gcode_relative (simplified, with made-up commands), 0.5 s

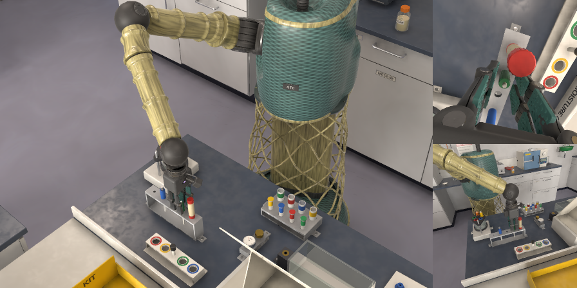R 781 -231 121, 0 0 -100, 92 -40 0, 30. Base. Camera 1975 354 1556, -70 -26 -67, -31 95 -5

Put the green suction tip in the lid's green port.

G91 G1 X0.0 Y0.0 Z0.0 A0.0 B0.0 C0.0 S0.0
